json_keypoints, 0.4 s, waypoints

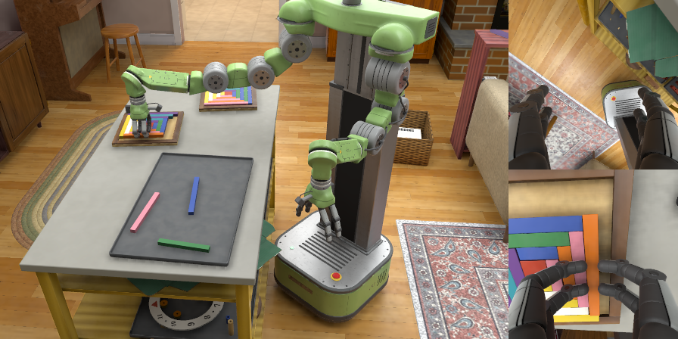R 537 -600 826, 0 0 -100, 70 71 0, 12, tips 18 -15 130, 18 14 130, -18 14 130, -18 -14 130. L 473 256 833, 0 1 -100, -19 -98 -1, 126, tips 18 74 147, 18 -74 147, -18 -74 147, -18 74 147. Base. Camera 1422 966 1848, -57 -59 -57, -71 70 -2
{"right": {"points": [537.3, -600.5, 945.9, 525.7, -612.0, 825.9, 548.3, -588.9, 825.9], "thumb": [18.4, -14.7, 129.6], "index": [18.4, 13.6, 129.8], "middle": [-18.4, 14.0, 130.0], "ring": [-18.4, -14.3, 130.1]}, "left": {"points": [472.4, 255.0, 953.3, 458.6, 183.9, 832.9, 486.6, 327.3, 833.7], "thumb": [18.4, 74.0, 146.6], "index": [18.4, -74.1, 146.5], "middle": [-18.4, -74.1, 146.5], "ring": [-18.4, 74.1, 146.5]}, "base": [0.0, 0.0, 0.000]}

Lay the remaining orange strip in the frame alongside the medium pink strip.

{"right": {"points": [537.6, -600.8, 945.7, 526.1, -612.3, 825.8, 548.6, -589.5, 825.7], "thumb": [18.4, -15.7, 129.6]}, "left": {"points": [472.5, 255.0, 953.2, 458.7, 183.9, 832.9, 486.8, 327.3, 833.6]}, "base": [0.0, -0.1, 0.000]}
